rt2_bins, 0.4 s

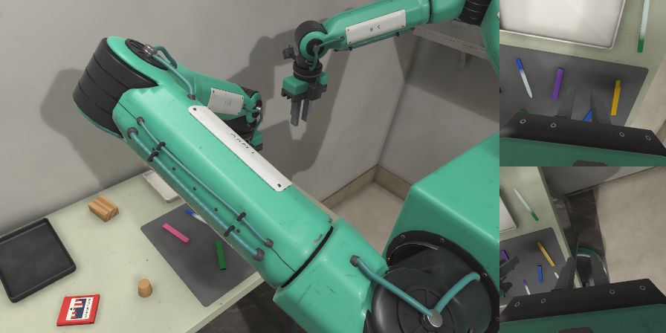R 599 -135 149, -1 -1 -100, -1 -100 1, 27. L 584 73 59, 0 1 -100, 5 -100 0, 27. Camera 16 495 684, 60 -48 -64, -60 -80 5

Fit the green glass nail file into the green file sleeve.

0 164 179 95 128 127 167 193 66 189 136 129 129 79 192
